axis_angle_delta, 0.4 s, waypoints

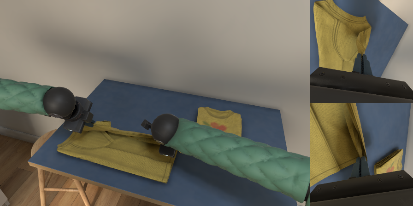R 780 -90 45, 52 4 -85, 85 7 52, 3. L 721 214 95, 52 4 -85, 85 7 53, 4. Camera 239 -243 669, 73 30 -61, 38 -92 0

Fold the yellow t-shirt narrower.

right position: -0.6 -0.1 -0.9; rotation: 0.06 -1.00 0.01 6.5; gripper: 0.0
left position: -3.0 -0.2 -3.7; rotation: 0.11 -0.99 0.00 5.8; gripper: 0.6
